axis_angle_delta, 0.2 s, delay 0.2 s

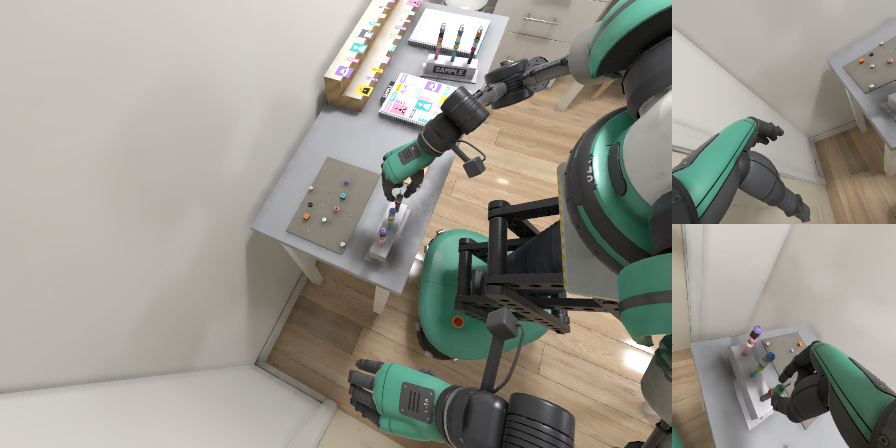R 393 -15 931, -3 9 -100, 91 42 1, 10, tips 15 29 125, 15 63 126, 7 44 68, -10 41 60, -22 40 55. L 356 347 1017, 0 0 -100, -100 0 0, 96, tips 15 12 123, 21 -106 124, 4 -106 125, -13 -107 122, -28 -104 102. Base. Camera 405 320 1537, 17 -36 -92, -97 -22 -10

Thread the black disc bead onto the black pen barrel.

right position: 0.1 0.0 2.6; gripper: 1.2; thumb: 0.0 -0.2 0.0; index: -0.1 0.3 -0.1; middle: 0.0 -0.1 0.5; ring: 0.0 0.0 0.3; little: 0.1 -0.1 0.3
base: 0.0 0.0 0.0
